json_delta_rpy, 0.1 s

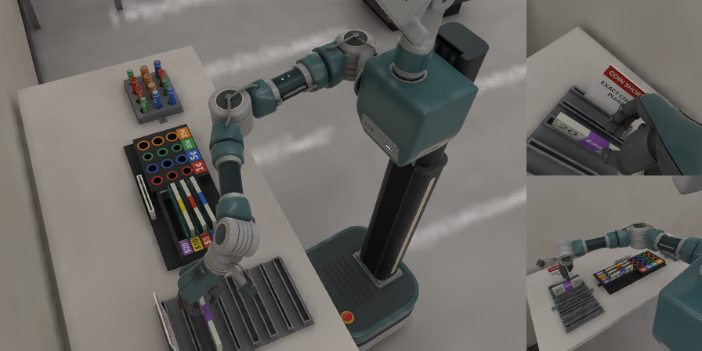R 638 116 102, -8 1 -100, 99 -14 -8, 21, tips 14 29 125, 24 65 126, 6 64 126, -10 40 66, -21 39 60. Base. Camera 784 587 1179, -32 -52 -79, -86 51 1

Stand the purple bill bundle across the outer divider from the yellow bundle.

{"arm": {"position": {"x": 0.3, "y": 0.9, "z": -1.0}}}
